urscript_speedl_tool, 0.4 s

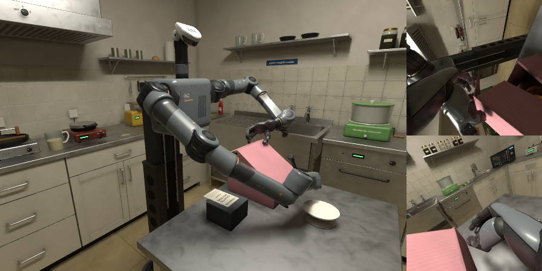R 419 421 826, -1 50 87, 100 0 2, 13, tips 17 32 124, 25 61 125, 6 61 125, -14 62 121. L 265 306 1016, -48 45 -75, 84 1 -54, 60, tips 16 -8 124, 27 -85 125, 6 -85 124, -16 -85 121. Base. Camera 512, 0 26 97, 100 1 0

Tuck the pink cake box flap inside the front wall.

speedl(in_tool([-0.006, -0.007, 0.015, 0.00, 0.00, 0.00]), a=5) # right
rq_move(221) # right
set_thumb([0.000, 0.000, 0.000]) # right
set_index([0.000, 0.000, 0.000]) # right
set_middle([0.000, 0.000, 0.000]) # right
set_ring([0.000, 0.000, 0.000]) # right
speedl(in_tool([0.010, 0.003, 0.005, -0.06, -0.02, 0.12]), a=5) # left
rq_move(94) # left
set_thumb([0.000, 0.000, 0.000]) # left
set_index([0.000, 0.000, 0.000]) # left
set_middle([0.000, 0.000, 0.000]) # left
set_ring([0.000, 0.000, 0.000]) # left
set_base([0.000, 0.000, 0.000])
